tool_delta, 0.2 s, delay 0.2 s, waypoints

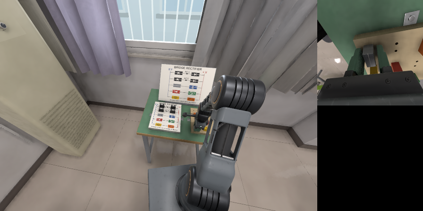R 261 668 420, 0 100 1, 17 -1 98, 30. Base. Camera 1529, 0 73 68, 100 0 0

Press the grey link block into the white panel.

R500500501501499500478 B500500500
